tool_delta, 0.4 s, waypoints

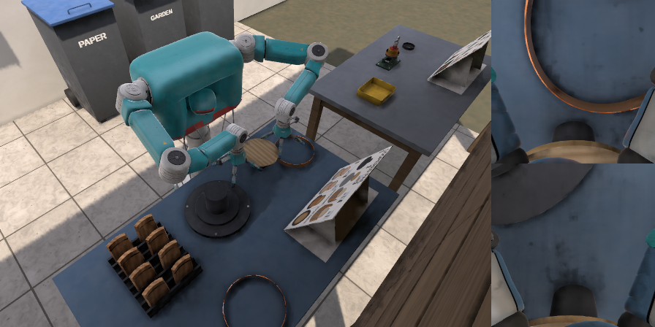R -29 1025 839, 0 100 -1, 14 1 99, 126, tips 0 -103 101, 102 0 102, 0 104 100, -104 0 100. L 173 1023 996, 0 100 -1, 99 0 -12, 126, tips 0 104 100, 104 0 100, 0 -104 100, -104 0 101. Base. Camera 1067, 1 76 65, 100 -1 0

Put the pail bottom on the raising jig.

R504488430501501499500t500499498i503500496m500506492r496500494 L483490430499500500500t500500499i501500499m500497496r496500495 B500500500
